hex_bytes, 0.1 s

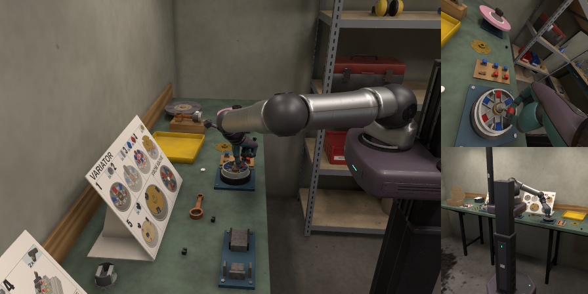R 76 628 1136, 0 100 0, 57 0 82, 2, tips 15 35 124, 16 59 125, 7 45 63, -10 43 56, -22 41 51. Base. Camera 709, 0 44 90, 100 0 0

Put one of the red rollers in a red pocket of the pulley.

7FE7FE8127EA803839FFF800800800800800800800800800800800800800800800800800800
